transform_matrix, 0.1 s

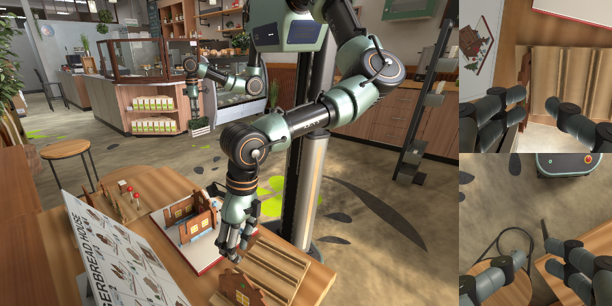R 388 -222 260, 0 0 -100, 0 100 0, 17, tips 0 -18 146, 12 17 147, -12 17 147. L 394 539 163, 6 4 -100, -80 -60 -7, 18, tips 0 18 146, 12 -17 146, -12 -17 147. Base. Camera 493 872 546, -22 -88 -42, -97 26 -2
right matrix: -1.000 0.000 -0.001 0.388 0.000 1.000 -0.002 -0.222 0.001 -0.002 -1.000 0.260; gripper: 0.017; thumb: 0.000 -0.018 0.146; index: 0.012 0.017 0.147; middle: -0.012 0.017 0.147
left matrix: 0.597 -0.800 0.060 0.394 -0.802 -0.596 0.041 0.539 0.003 -0.073 -0.997 0.163; gripper: 0.018; thumb: 0.000 0.018 0.146; index: 0.012 -0.017 0.146; middle: -0.012 -0.017 0.147
base: 0.000 0.000 0.000

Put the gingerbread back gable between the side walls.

right matrix: -1.000 0.000 -0.001 0.389 0.000 1.000 -0.001 -0.222 0.001 -0.001 -1.000 0.260; gripper: 0.018
left matrix: 0.612 -0.789 0.061 0.391 -0.791 -0.610 0.043 0.568 0.003 -0.074 -0.997 0.156; thumb: 0.000 0.018 0.145; index: 0.012 -0.016 0.146
